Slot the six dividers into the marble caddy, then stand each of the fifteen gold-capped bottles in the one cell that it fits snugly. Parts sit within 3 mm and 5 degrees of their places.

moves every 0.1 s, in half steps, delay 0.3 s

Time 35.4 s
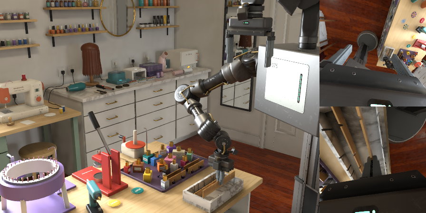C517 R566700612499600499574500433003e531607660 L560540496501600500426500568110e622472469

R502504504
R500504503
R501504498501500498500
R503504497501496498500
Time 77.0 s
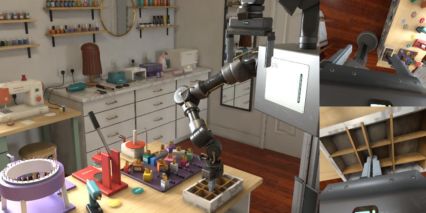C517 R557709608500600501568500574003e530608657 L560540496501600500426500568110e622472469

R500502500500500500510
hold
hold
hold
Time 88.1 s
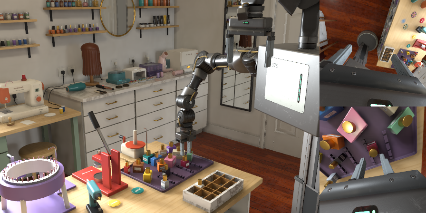C517 R531696688500600500578500562040e558572704 L560540496501600500426500568110e622472469

R500498500
R500502500
R498518499
R500536500e475522483
R498542499
R497536500
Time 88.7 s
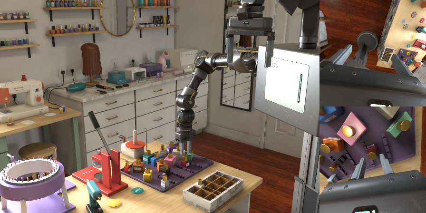C517 R531696689500600500578500562040e558572704 L560540496501600500426500568110e622472469

R503526500
R501514498
R500504500500500500500
hold
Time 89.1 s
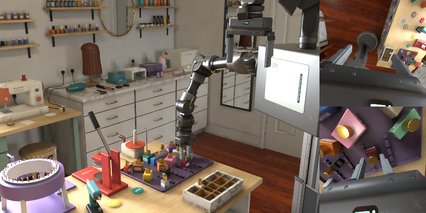C517 R531704689500600500578500562040e554577700 L560540496501600500426500568110e622472469

hold
R500500500500500500460
hold
R500498500
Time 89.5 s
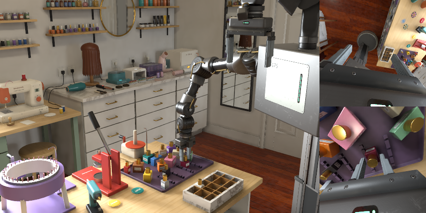C517 R531705689500600500578500562040e553578700 L561540496500600500426500568110e622472469

hold
hold
hold
R500496500
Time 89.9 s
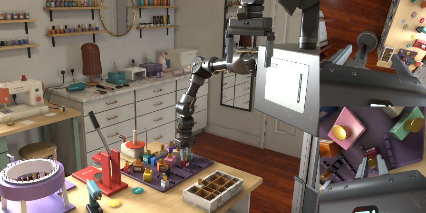C517 R531705689500600500578500562025e553578700 L560540496501600500426500568110e622472469

R500476500
R501452498
R505426494
R514412486
R529414470500498500500
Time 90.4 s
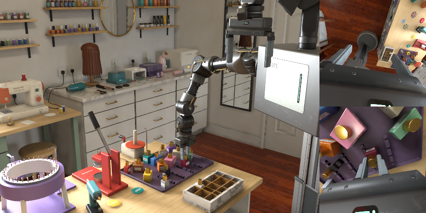C517 R531702689500600500578500562025e554577700 L560540496501600500426501568110e622472469

R546426452
R560444435
R570456426
R575468419498498499500
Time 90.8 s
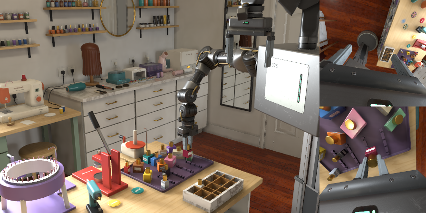C517 R535686685500600500578500563025e562566707 L561540496501600500426501568110e622472469

R579476415
R580486416
R579494415
R575508419501498498500
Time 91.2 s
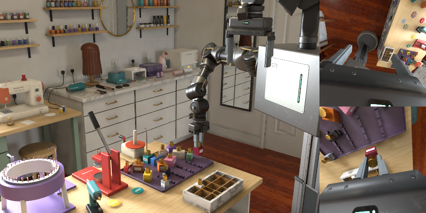C517 R549677669500600500577500563025e567562709 L560540496501600500426501568110e622472469

R570522426
R552538445e446562462
R534550464498498499500e462554464
R516552480
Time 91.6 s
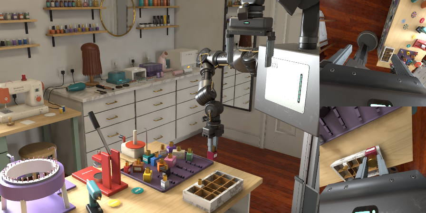C517 R565677653500600501577500564025e561569706 L561540496500600500426500568110e622472469

R508548493
R503528500
hold
hold
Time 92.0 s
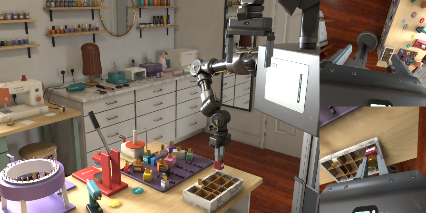C517 R571687646501600500576499565025e552581699 L560540496501600500426500568110e622472469

hold
hold
R500508500500502500500
R499518502
R500526500
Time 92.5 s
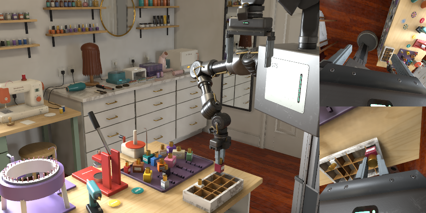C517 R571689646501600500576500565025e552583698 L560540496501600500426500568110e622472469

R500532500
R500538500
R500540500
R498534499
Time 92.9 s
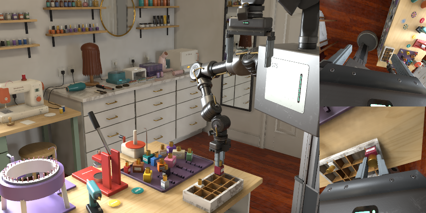C517 R571693646501600500577499564025e552585697 L560540496501600500426500568110e622472469

R500524500
R500512500
hold
hold
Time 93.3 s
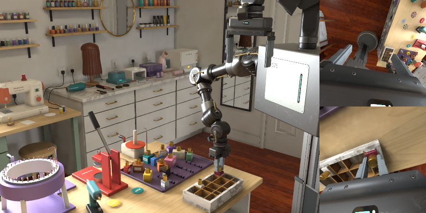C517 R571701646501600500577499564025e551590695 L560540496501600500426500568110e622472469

hold
R500500500500500500510
R500500500500500500508
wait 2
R501488498
